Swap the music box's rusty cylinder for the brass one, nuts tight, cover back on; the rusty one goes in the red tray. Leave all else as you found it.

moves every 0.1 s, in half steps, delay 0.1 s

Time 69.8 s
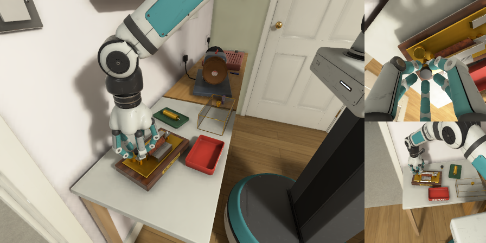C536 R471582337500600500582500443032t500476647i524493647m514520647r486519647l477493647e555463355

R501494501500604500500
R501496501500604500500
R503498500500604500500
R503498503500604500500
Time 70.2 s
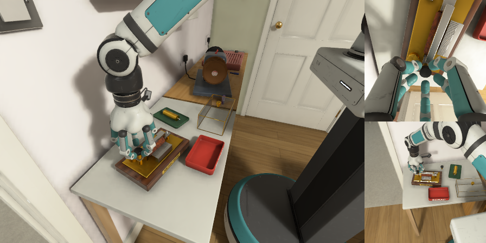C536 R471581337500600500518500402032t500476647i523492647m514520647r486519647l477493647e555463355

R503498503500602500500
R501498501500602500500
R503496500500604500500
R503496500500604500500
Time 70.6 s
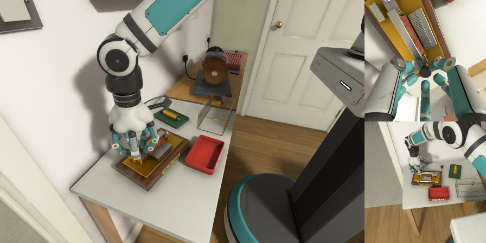C536 R471581337500600500443500418032t500476647i523492647m514520647r486519647l477493647e555463355

R501498501500604500500
R501498501500604500500
R503498503500602500500
R503496503500602500500
